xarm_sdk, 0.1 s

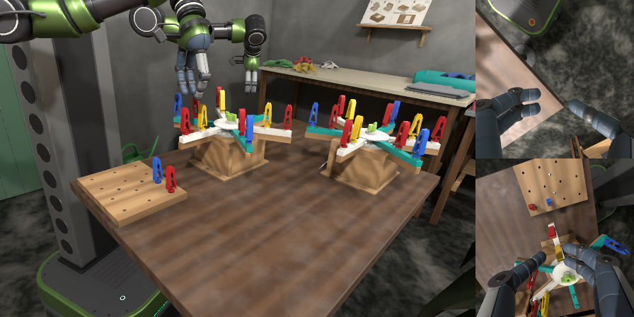R 383 -41 208, -2 1 -100, -88 47 2, 26, tips 0 -22 145, 12 21 147, -12 21 146. L 303 441 107, 0 0 -100, -47 88 0, 37, tips 0 28 130, 12 -27 131, -12 -26 131. Base. Camera 770 -590 354, -40 82 -42, 89 46 5
right.set_servo_cartesian([382.8, -41.3, 207.9, 178.6, -0.4, -118.3])
right.set_gripper_position(172)
right.move_thumb(0.0, -21.6, 145.3)
right.move_index(11.5, 21.3, 146.6)
right.move_middle(-11.5, 20.8, 146.5)
left.set_servo_cartesian([303.4, 440.8, 106.7, 180.0, -0.1, -152.2])
left.set_gripper_position(252)
left.move_thumb(0.0, 27.9, 129.6)
left.move_index(11.5, -26.9, 130.9)
left.move_middle(-11.5, -26.5, 130.9)
base.move(0.0, 0.0, 0.0)

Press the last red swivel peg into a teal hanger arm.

right.set_servo_cartesian([392.5, -107.5, 185.1, 179.6, -0.7, -131.1])
right.set_gripper_position(175)
right.move_thumb(0.0, -21.8, 145.4)
right.move_index(11.5, 21.7, 146.9)
right.move_middle(-11.5, 21.1, 146.1)
left.set_servo_cartesian([303.4, 440.8, 106.6, 180.0, -0.1, -152.2])
left.set_gripper_position(254)
left.move_thumb(0.0, 27.7, 129.7)
left.move_index(11.5, -27.2, 130.8)
left.move_middle(-11.5, -26.5, 130.8)
base.move(0.0, -0.1, 0.0)
